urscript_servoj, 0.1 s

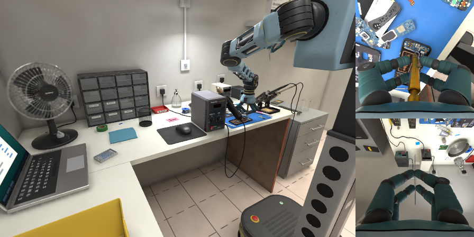R joints 117 68 -101 133 75 -78 -24, 473 -219 1169, 57 0 -82, 0 100 0, 0, tips 19 -7 130, 19 6 130, -19 9 130, -19 -7 131. L joints 69 7 -113 75 -106 61 -83, 414 -5 789, 0 -1 -100, -93 -36 0, 13, tips 19 15 109, 19 -15 109, -19 -14 108, -19 14 108. Torso joints 784. Base. Camera -331 857 1214, 82 -42 -39, -46 -89 -2
servoj([2.0398, 1.1865, -1.7697, 2.3163, 1.3033, -1.3658, -0.4111]) # right
rq_move(255) # right
set_thumb([0.019, -0.007, 0.130]) # right
set_index([0.019, 0.006, 0.130]) # right
set_middle([-0.019, 0.009, 0.130]) # right
set_ring([-0.019, -0.007, 0.131]) # right
servoj([1.2060, 0.1282, -1.9729, 1.3127, -1.8473, 1.0578, -1.4410]) # left
rq_move(225) # left
set_thumb([0.019, 0.015, 0.109]) # left
set_index([0.019, -0.015, 0.109]) # left
set_middle([-0.019, -0.014, 0.108]) # left
set_ring([-0.019, 0.014, 0.108]) # left
set_torso([0.784])
set_base([0.000, 0.000, 0.0000])

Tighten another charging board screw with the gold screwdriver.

servoj([2.0397, 1.1862, -1.7697, 2.3151, 1.3036, -1.3656, -0.4116]) # right
set_thumb([0.019, -0.005, 0.129]) # right
set_index([0.019, 0.003, 0.129]) # right
set_middle([-0.019, 0.004, 0.129]) # right
set_ring([-0.019, -0.003, 0.129]) # right
servoj([1.1584, 0.1234, -1.9215, 1.3202, -1.9038, 1.1039, -0.7600]) # left
set_thumb([0.019, 0.015, 0.108]) # left
set_middle([-0.019, -0.013, 0.108]) # left
